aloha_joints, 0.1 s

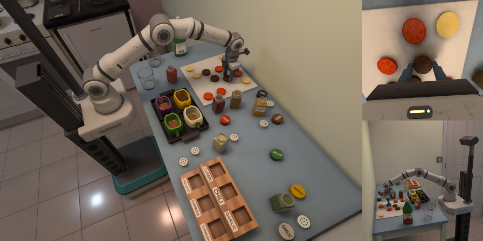R joints 11 57 60 0 64 -9, 751 -133 36, -1 0 -100, -4 -100 0, 51. Torso joints 605. Base. Camera 195 -772 787, 19 53 -83, 90 -43 -7
[0.190, 0.990, 1.040, 0.001, 1.116, -0.149, 0.47, 0.605, 0.000, 0.000, 0.000]

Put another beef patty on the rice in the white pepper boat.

[0.198, 0.910, 1.118, 0.001, 1.116, -0.156, 0.44, 0.605, 0.000, 0.000, 0.000]
